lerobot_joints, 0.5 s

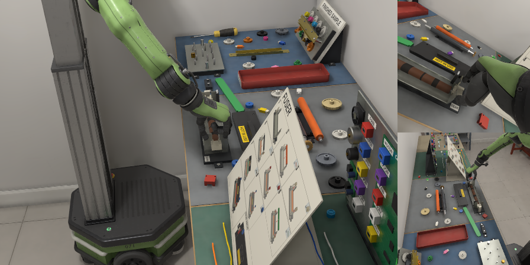R joints -53 88 64 29 95, 324 -627 77, 0 12 -99, 100 -6 0, 23, tips 15 20 124, 15 73 125, 6 43 75, -10 40 66. Torso joints 806. Base. Camera 158 -1817 843, 8 84 -53, 99 -14 -6
{"j1.pos": -52.9, "j2.pos": 87.7, "j3.pos": 64.1, "j4.pos": 29.4, "j5.pos": 94.8, "grip.pos": 24, "thumb_x.pos": 14.8, "thumb_y.pos": 20.0, "thumb_z.pos": 124.2, "index_x.pos": 15.1, "index_y.pos": 73.0, "index_z.pos": 125.3, "middle_x.pos": 6.3, "middle_y.pos": 43.5, "middle_z.pos": 74.6, "ring_x.pos": -9.9, "ring_y.pos": 40.2, "ring_z.pos": 66.5, "t1.pos": 806.5, "forward.pos": 0.0, "left.pos": 0.0, "turn_left.pos": 0.0}

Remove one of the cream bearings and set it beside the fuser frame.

{"j1.pos": -53.0, "j2.pos": 87.9, "j3.pos": 64.0, "j4.pos": 29.5, "j5.pos": 95.0, "grip.pos": 24, "thumb_x.pos": 15.0, "thumb_y.pos": 20.5, "thumb_z.pos": 124.2, "index_x.pos": 15.1, "index_y.pos": 73.0, "index_z.pos": 125.3, "middle_x.pos": 6.3, "middle_y.pos": 43.5, "middle_z.pos": 74.8, "ring_x.pos": -10.0, "ring_y.pos": 40.1, "ring_z.pos": 66.7, "t1.pos": 781.3, "forward.pos": 0.1, "left.pos": 0.0, "turn_left.pos": 0.0}
